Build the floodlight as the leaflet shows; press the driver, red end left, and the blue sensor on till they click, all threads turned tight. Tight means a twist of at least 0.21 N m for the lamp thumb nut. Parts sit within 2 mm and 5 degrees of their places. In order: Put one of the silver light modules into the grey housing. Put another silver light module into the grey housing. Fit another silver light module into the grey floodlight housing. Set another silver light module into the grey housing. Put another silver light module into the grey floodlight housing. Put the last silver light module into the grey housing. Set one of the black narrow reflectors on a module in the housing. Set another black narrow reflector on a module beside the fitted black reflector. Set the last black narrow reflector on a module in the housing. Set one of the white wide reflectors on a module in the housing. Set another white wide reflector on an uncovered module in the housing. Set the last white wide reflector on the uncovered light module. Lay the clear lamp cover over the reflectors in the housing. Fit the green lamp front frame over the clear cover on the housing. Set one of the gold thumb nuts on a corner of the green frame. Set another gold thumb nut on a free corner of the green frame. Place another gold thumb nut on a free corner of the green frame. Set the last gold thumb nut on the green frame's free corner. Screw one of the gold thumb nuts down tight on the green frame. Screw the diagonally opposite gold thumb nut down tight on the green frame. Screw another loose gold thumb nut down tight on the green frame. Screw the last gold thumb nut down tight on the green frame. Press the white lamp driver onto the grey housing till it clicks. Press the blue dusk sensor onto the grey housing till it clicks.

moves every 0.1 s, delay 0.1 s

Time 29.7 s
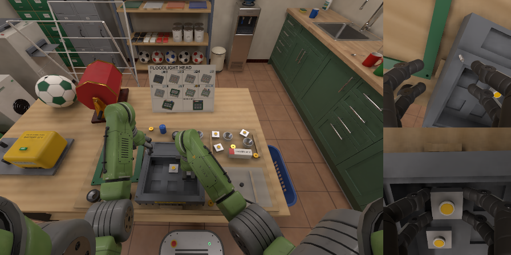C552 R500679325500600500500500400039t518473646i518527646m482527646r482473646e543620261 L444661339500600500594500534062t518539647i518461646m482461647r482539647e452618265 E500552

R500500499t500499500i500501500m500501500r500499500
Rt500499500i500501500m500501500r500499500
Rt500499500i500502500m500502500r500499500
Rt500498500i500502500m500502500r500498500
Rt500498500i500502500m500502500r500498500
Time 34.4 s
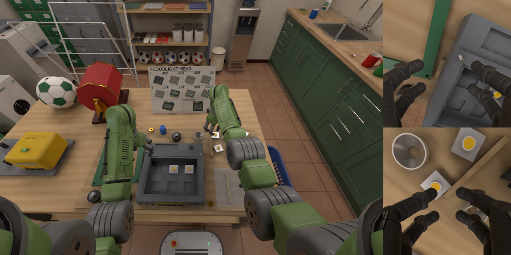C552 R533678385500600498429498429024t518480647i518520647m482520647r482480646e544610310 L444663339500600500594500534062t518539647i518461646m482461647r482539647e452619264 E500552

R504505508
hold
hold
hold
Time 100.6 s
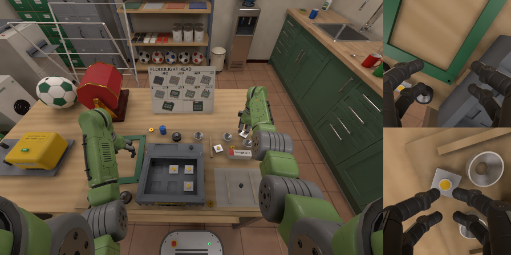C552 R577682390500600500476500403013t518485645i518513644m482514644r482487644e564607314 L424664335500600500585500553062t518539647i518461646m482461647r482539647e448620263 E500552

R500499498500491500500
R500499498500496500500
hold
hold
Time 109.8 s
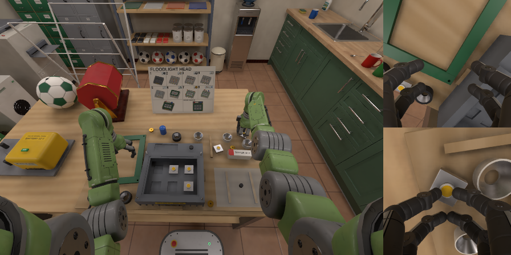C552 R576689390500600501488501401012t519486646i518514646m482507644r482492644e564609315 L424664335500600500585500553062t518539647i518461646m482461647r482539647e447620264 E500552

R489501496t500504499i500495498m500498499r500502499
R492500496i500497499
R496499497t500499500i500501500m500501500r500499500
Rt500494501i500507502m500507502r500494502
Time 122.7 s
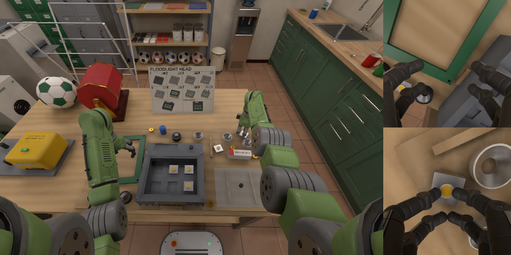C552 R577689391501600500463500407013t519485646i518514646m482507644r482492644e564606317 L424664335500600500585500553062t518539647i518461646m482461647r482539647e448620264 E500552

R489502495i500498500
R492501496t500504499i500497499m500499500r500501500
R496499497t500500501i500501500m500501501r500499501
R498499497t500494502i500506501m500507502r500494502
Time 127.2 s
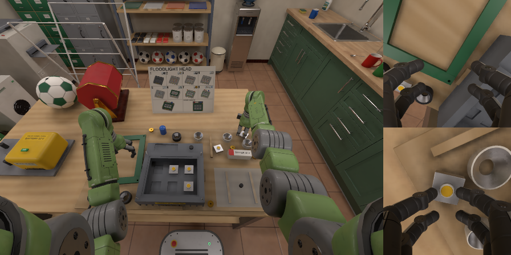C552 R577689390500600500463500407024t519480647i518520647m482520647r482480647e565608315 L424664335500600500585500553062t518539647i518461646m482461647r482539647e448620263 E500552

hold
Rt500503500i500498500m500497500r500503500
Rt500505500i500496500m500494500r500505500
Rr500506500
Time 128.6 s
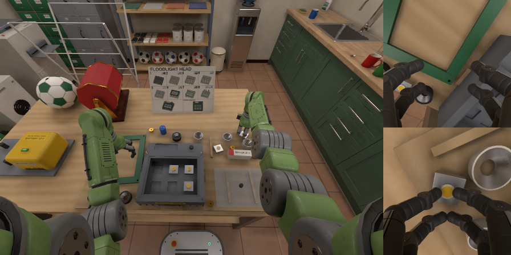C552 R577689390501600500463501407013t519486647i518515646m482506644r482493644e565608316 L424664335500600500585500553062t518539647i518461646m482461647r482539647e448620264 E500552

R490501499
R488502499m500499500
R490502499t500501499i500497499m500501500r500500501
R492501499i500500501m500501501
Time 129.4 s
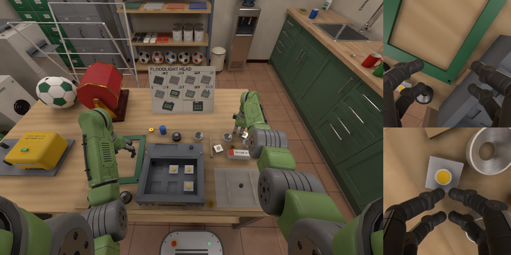C552 R572690391501600500463500407006t519489645i518511645m482510645r482490645e562607316 L424664335500600500585500553062t518539647i518461646m482461647r482539647e448620263 E500552

Rt500493502i500507502
R500499498t500494501i500506501m500503500r500497500
R500494498t499487501i500508500m500508500r500493500
R500489498t499481500i500511500m500513500r500488500
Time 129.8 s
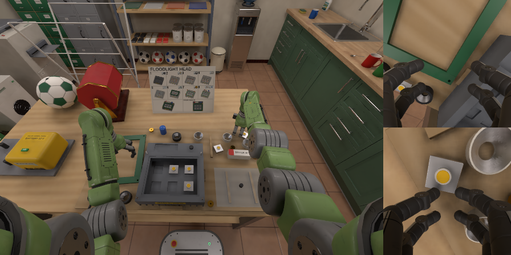C552 R572690391501600500463500407019t519483646i518518647m482517647r482482646e562607316 L424664335500600500585500553062t518539647i518461646m482461647r482539647e448620264 E500552

R501487498500501500500i500513500m500514500r500486500
R502489497500503500500t500494500
R504490496500507500500t501500500r500494500
R507491496500510500500
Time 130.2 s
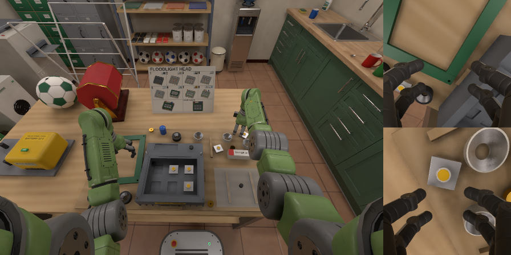C552 R572686391500600500461500408052t518464647i518532647m482532647r482469646e562608315 L424664335500600500585500553062t518539647i518461646m482461647r482539647e448620263 E500552

R509494495500513500500
R509498495500514500500
R507501496500511500500
R504501497500507500500
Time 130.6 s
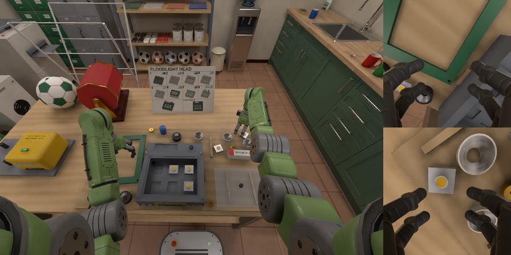C552 R575683389501600500446501416053t519465647i518534647m482534647r482466646e564609313 L424664335500600500585500553062t518539647i518461646m482461647r482539647e448620263 E500552

hold
R500499498500501500500
hold
hold
R500498498500499500500t500506500i500494500m500494500r500505500
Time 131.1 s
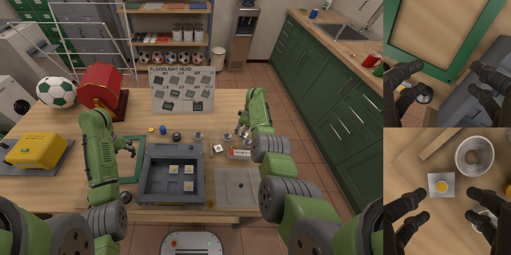C552 R576684389500600500441500420053t519465647i518534647m482534647r482466646e564610313 L424664335500600500585500553062t518539647i518461646m482461647r482539647e448620263 E500552

R500497499500497500500t500511500i500488500m500489500r500511500
R500497499500495500500t500512500i500488500m500488500r500512500
R500496499500493500500t500503499i500495499m500495499r500505499
R501495499500490500500t500513496i500481493m500481493r500519494
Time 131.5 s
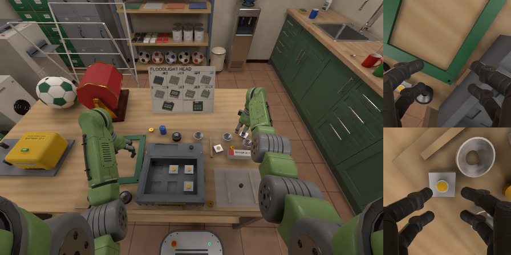C552 R576683389500600500444500417033t519475647i518525647m482525647r482475647e564609313 L424664335500600500585500553062t518539647i518461646m482461647r482539647e448620263 E500552

R501495500500489500500t500503500i500497500m500497500r500503500
R501496500500489500500t500508498i500488497m500489497r500511497
R500497499500491500500t500497502i500506503m500506503r500494503
R500497499500494500500r500495502
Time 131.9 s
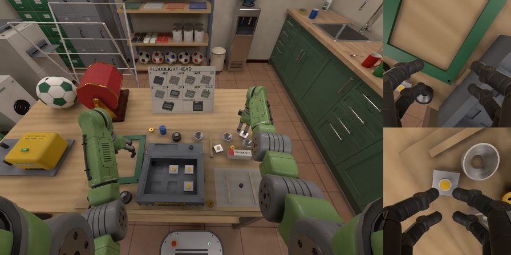C552 R577682390500600500455500411017t519482645i518515645m482515644r482485644e564608314 L424664335500600500585500553062t518539647i518461646m482461647r482539647e448620263 E500552

R500498499500496500500
hold
hold
R500503498500499500500
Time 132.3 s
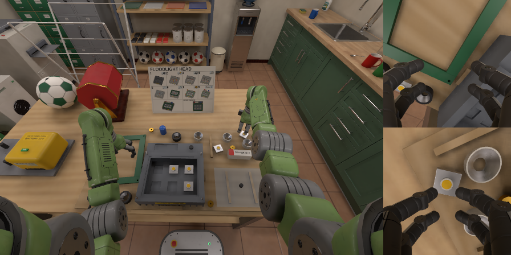C552 R577681390500600500463500407023t519480646i518519647m482519646r482481646e564607314 L424664335500600500585500553062t518539647i518461646m482461647r482539647e448620263 E500552

R500508498
R500512498
R500515498
R501514499
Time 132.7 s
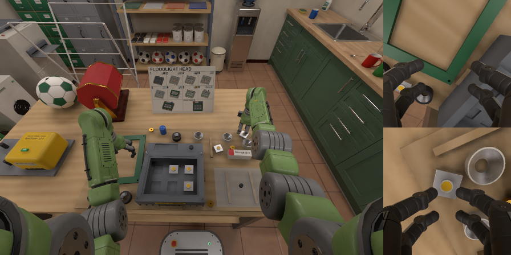C552 R577684390500600500464500407023t519480647i518520647m482520646r482480646e565608315 L424664335500600500585500553062t518539647i518461646m482461647r482539647e448620263 E500552

R500511499501500501500
R500505499
hold
R500501497
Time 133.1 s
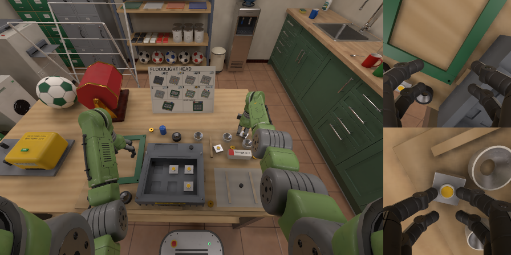C552 R577689390500600500464500407023t519480646i518520646m482520646r482480646e565607316 L424664335500600500585500553062t518539647i518461646m482461647r482539647e448620263 E500552

Rt500502500i500498500m500498500r500502500
Rt500505500i500496500m500495500r500504500
Ri500496500r500504500
Rt500504500i500496500m500496500r500504500
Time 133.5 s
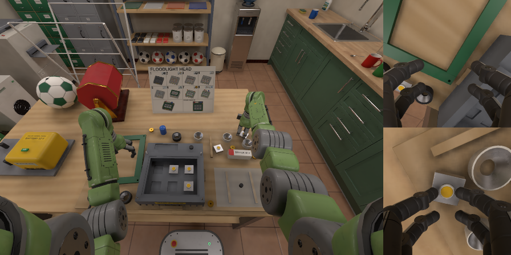C552 R577689390500600500464500407022t519481646i518519646m482519646r482481646e565608316 L424664335500600500585500553062t518539647i518461646m482461647r482539647e448620264 E500552

Rt500505498i500493497m500493497r500507497
Ri500492497m500493497r500507497
Rt500506498i500491497m500493498r500507498
Rr500504499
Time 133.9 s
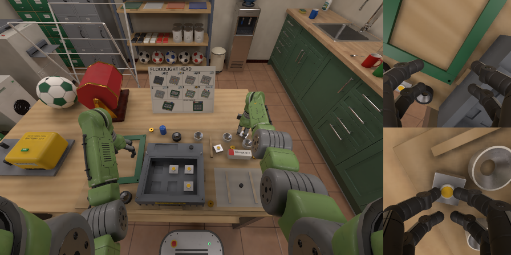C552 R577690390500600500464500407015t519485646i518516646m482510644r482489644e565608316 L424664335500600500585500553062t518539647i518461646m482461647r482539647e448620264 E500552

Rm500498500r500502500
Ri500493498
R499500498
R497500498
R494501499
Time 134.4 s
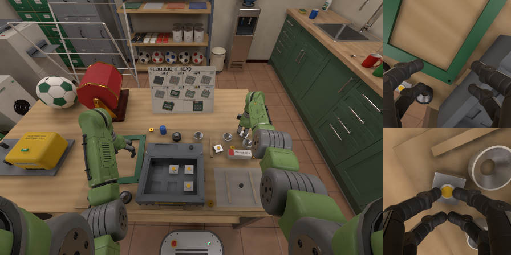C552 R577689390500600500464500407013t519486646i518515645m482507644r482492644e565608316 L424664335500600500585500553062t518539647i518461646m482461647r482539647e448620264 E500552

R491501499
R489501500i500495499
R489501500t500504499i500494499m500498500r500502500
R492500500m500498499
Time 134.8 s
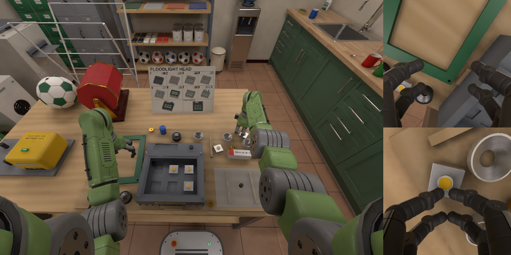C552 R573690391500600500464500407004t519490645i518509644m482507644r482492644e563607316 L424664335500600500585500553062t518539647i518461646m482461647r482539647e448620264 E500552

R496499498500500500500t500499500i500501500m500501500r500499500
Rt500494502i500507502m500507502r500494502
Rt500491502i500510502m500511502r500490502
Rt500491502i500509502m500509502r500491502
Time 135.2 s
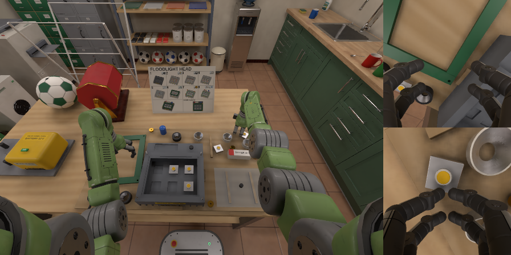C552 R572690391500600500464500407004t519490645i518509644m482509645r482491645e562608316 L424664335500600500585500553062t518539647i518461646m482461647r482539647e448620263 E500552

Rt499492502
R499499499t499493502i500504501m500504501r500496501
R499494499t499488501i500508500m500508500r500492500
R500489498t500481500i500512500m500513500r500488500
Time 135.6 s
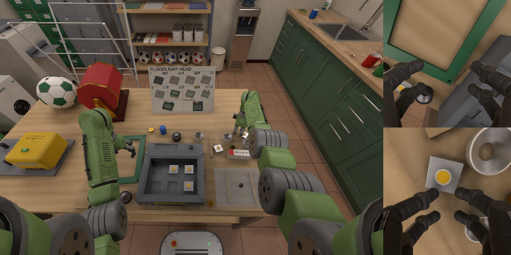C552 R572689391500600500464500407023t518480647i518519646m482518647r482481647e562607317 L424664335500600500585500553062t518539647i518461646m482461647r482539647e448620264 E500552

R501487498500501500500i500514500m500514500r500486500
R502489497500503500500t500494499
R504490496500507500500
R506491495500510500500t500502500
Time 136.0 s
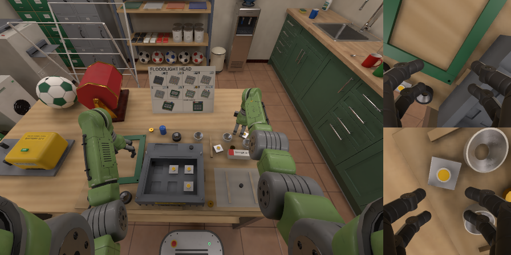C552 R572685391500600500461500408052t518465646i518533646m482532647r482467647e562608315 L424664335500600500585500553062t518539647i518461646m482461647r482539647e448620263 E500552

R509494496500513500500
R509499495500514500500
R507500496500511500500
R504500497500507500500
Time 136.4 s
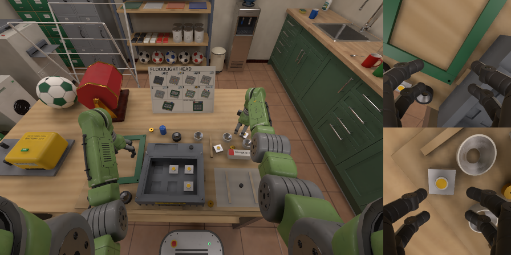C552 R576684389500600500445500417052t518466646i518534646m482533647r482466647e564609313 L424664335500600500585500553062t518539647i518461646m482461647r482539647e448620263 E500552

hold
R500500498500501500500
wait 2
R500498499500499500500t500502500i500497500m500497500r500503500
R500497499500497500500t500508500i500492500m500492500r500509500
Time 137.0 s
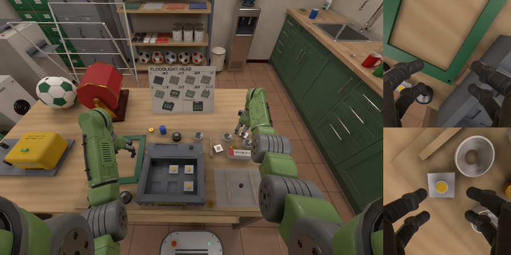C552 R576684389500600500441500419052t518466646i518534646m482533647r482466647e564610313 L424664335500600500585500553062t518539647i518461646m482461647r482539647e448620263 E500552

R500496499500495500500t500511500i500488500m500488500r500512500
R501495499500493500500i500492500m500493500r500508500
R501495499500491500500t500508498i500488497m500488497r500512497
R501495499500489500500t500501500i500499500m500498500r500502500
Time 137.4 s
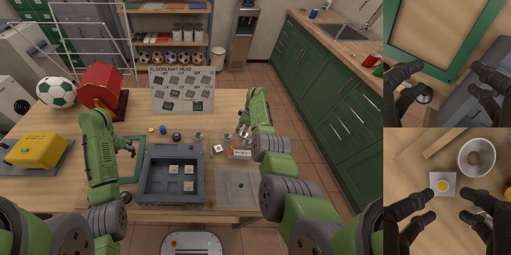C552 R577683389500600500447500415032t518477646i518524646m482524647r482476647e564609314 L424664335500600500585500553062t518539647i518461646m482461647r482539647e448620263 E500552

R500496499500489500500t500503500i500496499m500495499r500505499
R500496500500491500500t500512496i500484494m500483494r500517494
R500497499500494500500t501500500i500499500m500499500r500501500
R501498499500496500500t500497501i500505502m500505502r500494502
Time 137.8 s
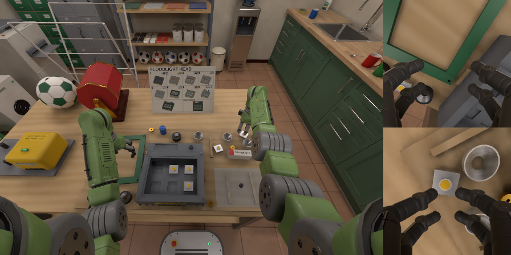C552 R577681390500600500460500408016t518483645i518515644m482515644r482486644e565608314 L424664335500600500585500553062t518539647i518461646m482461647r482539647e448620263 E500552

Rt500494503i500509504
hold
hold
R499504498
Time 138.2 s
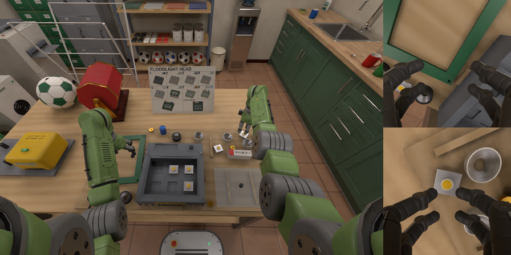C552 R577681390500600500463499407024t518480647i518520646m482519646r482481646e565607314 L424664335500600500585500553062t518539647i518461646m482461647r482539647e448620263 E500552

R499508498e500498502 Le500501502
R499513498501499500500e500499504
R500514499
R500514498
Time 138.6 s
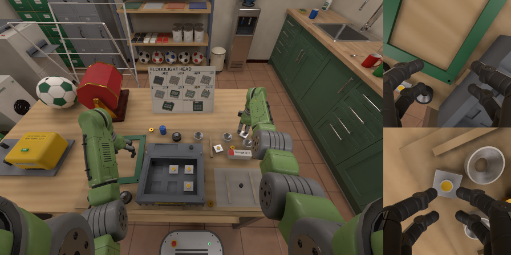C552 R577684390500600500463499407024t518480647i518520647m482519646r482480646e565607315 L424664335500600500585500553062t518539647i518461646m482461647r482539647e448620263 E500552

R500512498
R500507498
hold
Rt500505500i500496500m500496500r500504500
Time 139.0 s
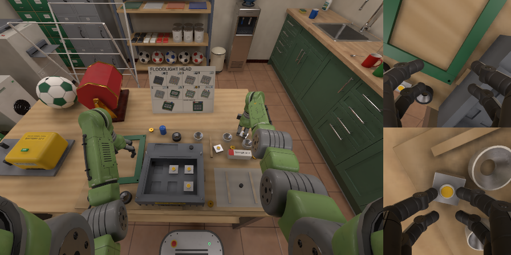C552 R577690390500600500464500407024t518480647i518520646m482519646r482480646e565607316 L424664335500600500585500553062t518539647i518461646m482461647r482539647e448620263 E500552

hold
Rt500505500i500496500m500496500r500505500
Rt500501500i500498500m500499500r500501500
Rt500506497i500492497m500493497r500507497
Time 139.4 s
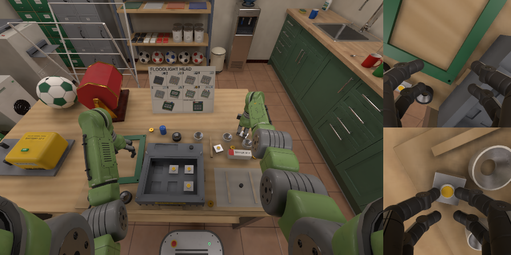C552 R577689390500600501464500407018t518484647i518518646m482516646r482484646e565607316 L424664335500600500585500553062t518539647i518461646m482461647r482539647e448620264 E500552

hold
Rt500506498i500491497m500493498r500507498
hold
Rr500502500
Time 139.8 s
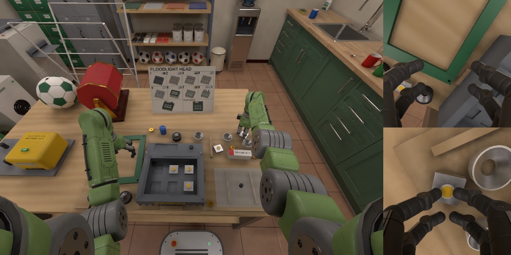C552 R577690390500600500464500407014t518486646i518516646m482509644r482490644e565607316 L424664335500600500585500553062t518539647i518461646m482461647r482539647e448620264 E500552

Ri500493498
R498501498
R495501498
R492501499
R490501499
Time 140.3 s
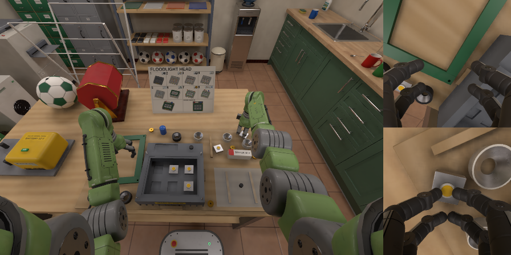C552 R576689390500600501464501407011t518487646i518514645m482508644r482492644e564607316 L424664335500600500585500553062t518539647i518461646m482461647r482539647e447620264 E500552

R489501499t500504499i500495499m500499500r500501500
R491501499t500504499i500496499
R494499499t500501500i500499500
Rt500496501i500504501m500504501r500496501
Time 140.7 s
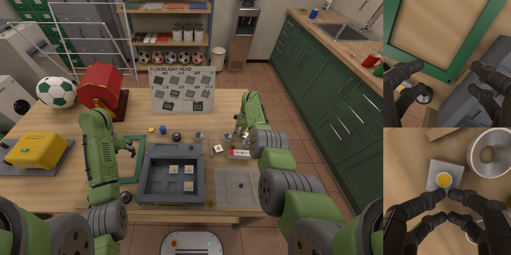C552 R573690391500600500464500407002t518491644i518509644m482507644r482492644e563608316 L424664335500600500585500553062t518539647i518461646m482461647r482539647e448620263 E500552

R499499498500500500500t500491502i500509502m500509502r500491502
Rt500491502i500509502m500510502r500490502
Rt500492502i500507502m500507502
Rt500493502
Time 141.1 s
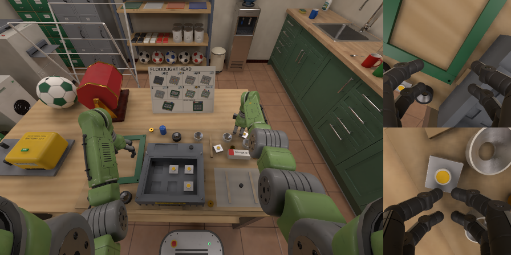C552 R572690391500600500464500407010t518487645i518513645m482513645r482487645e562607316 L424664335500600500585500553062t518539647i518461646m482461647r482539647e448620264 E500552

R500497499t500489502i500506501m500506501r500494501
R500491498t500482501i500511500m500511500r500489500
R500487498500501500500t500480500i500515500m500516500r500485500
R501487498500502500500t500490499
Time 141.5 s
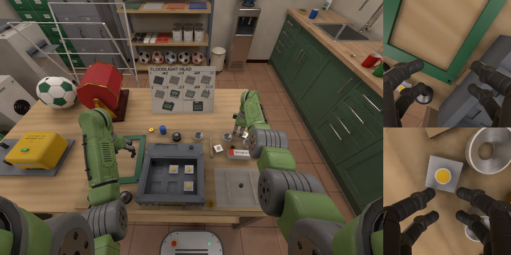C552 R572689391500600500464500407027t518477647i518520647m482520647r482480646e562608316 L424664335500600500585500553062t518539647i518461646m482461647r482539647e448620264 E500552

R503489497500504500500t500499500
R506490496500509500500t500503500
R508493495500513500500
R509497495500514500500
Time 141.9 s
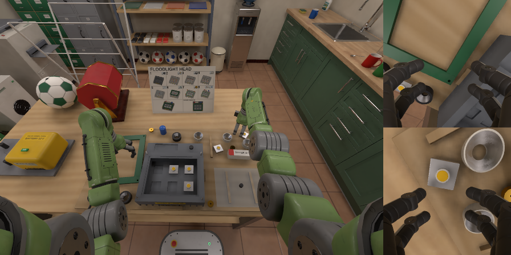C552 R573684390500600500457500410052t518465647i518533646m482534647r482467646e563608314 L424664335500600500585500553062t518539647i518461646m482461647r482539647e448620263 E500552

R508500495500512500500
R506500497500509500500
R503500497500505500500
R501499498500502500500
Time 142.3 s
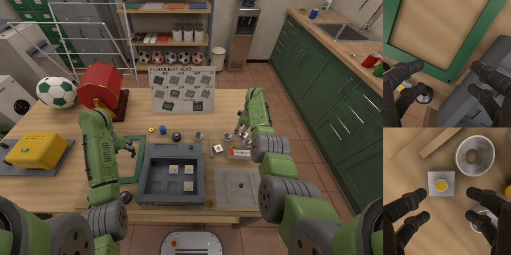C552 R576684389500600500442500418052t518466647i518534646m482534647r482466646e564609313 L424664335500600500585500553062t518539647i518461646m482461647r482539647e447620263 E500552

hold
hold
R499499499500499500500t500506500i500495500m500494500r500505500
R500498499500497500500t500511500i500489500m500489500r500511500
R500496499500495500500t500512500i500488500m500488500r500512500
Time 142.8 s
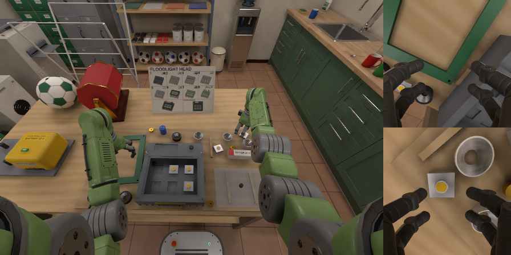C552 R576684389500600500441500419050t518467647i518533646m482533647r482467646e564609313 L424664335500600500585500553062t518539647i518461646m482461647r482539647e448620263 E500552

R501495499500493500500t500504499i500495499m500495499r500504499
R500495499500490500500t500514495i500481494m500481493r500518494
R501495500500489500500t500503500i500497500m500497500r500503500
R501496500500489500500t500508498i500489497m500489497r500511497
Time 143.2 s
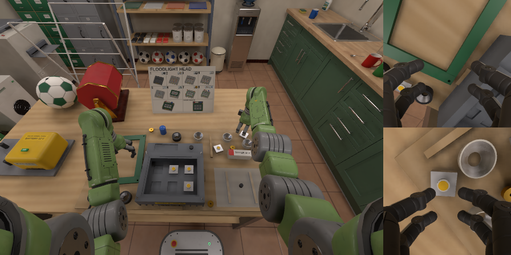C552 R577682389500600500450500414024t518480645i518520645m482519645r482480645e564608314 L424664335500600500585500553062t518539647i518461646m482461647r482539647e447620263 E500552

R501497500500491500500t500496502i500506503m500506503r500495503
R500497499500494500500i500505502m500505502
R500498498500496500500
Rt500498501
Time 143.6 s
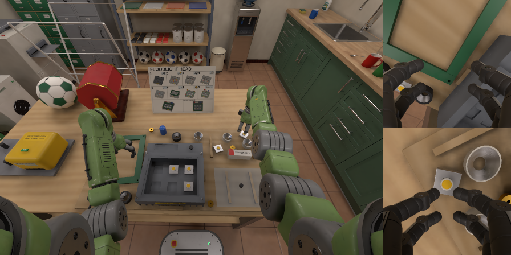C552 R577681390500600500461500408020t518482646i518517646m482517646r482482646e564607314 L424664335500600500585500553062t518539647i518461646m482461647r482539647e447620263 E500552

R500499498
hold
hold
R500504498
R499509498
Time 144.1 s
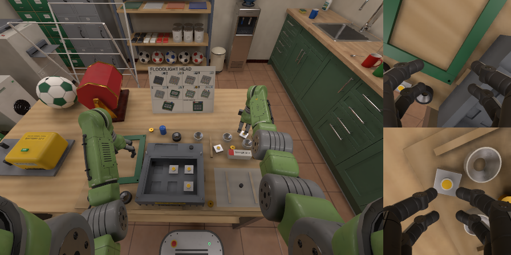C552 R577681390500600500463500407024t518480647i518520646m482520646r482480646e565607314 L424664335500600500585500553062t518539647i518461646m482461647r482539647e448620263 E500552

R499513498
R500514499501499500500
R500513499
R500512498
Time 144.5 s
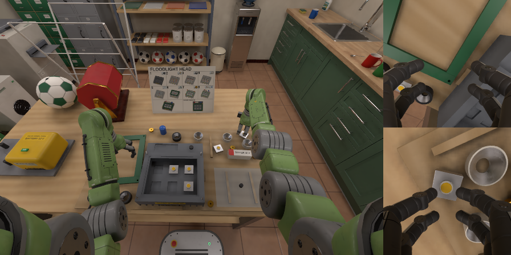C552 R577686390500600499463500407024t518480647i518520646m482520646r482480647e565608315 L424664335500600500585500553062t518539647i518461646m482461647r482539647e448620263 E500552

hold
R500501498
hold
Rt500503500i500498500m500498500r500503500
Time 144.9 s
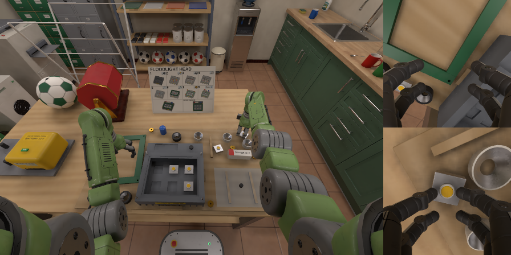C552 R577690390500600500464500407024t518480647i518520646m482520646r482480647e565608316 L424664335500600500585500553062t518539647i518461646m482461647r482539647e448620263 E500552

Rt500505500i500496500m500495500r500505500
Rt500505500
Rt500504500i500496500m500495500r500504500
Rt500505498i500493498m500494498r500507498
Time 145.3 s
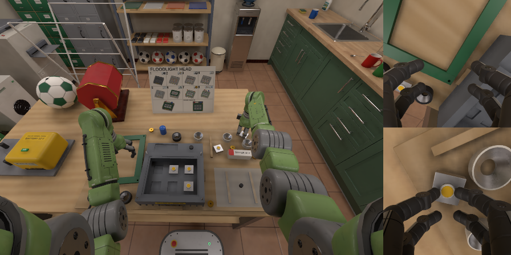C552 R577689390500600500464501407018t518484647i518517646m482516646r482485647e565608316 L424664335500600500585500553062t518539647i518461646m482461647r482539647e448620264 E500552

Rt500506497i500492497m500493497r500507497
Rt500507497i500491497m500493497r500507497
Rm500496499
Rt500505499
